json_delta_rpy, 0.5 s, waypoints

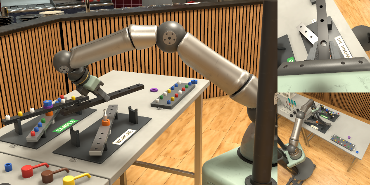R 525 317 948, 9 -66 -74, -99 -14 -1, 30. Base. Camera -646 965 1422, 78 -54 -33, -58 -81 -4

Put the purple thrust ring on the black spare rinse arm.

{"arm": {"position": {"x": -17.8, "y": 17.9, "z": -17.5}, "rotation": {"roll": 0.0, "pitch": 0.3, "yaw": -0.3}, "grip": 0.00}, "base": {"forward": -0.2, "left": -0.1, "turn_left": 0.0}}
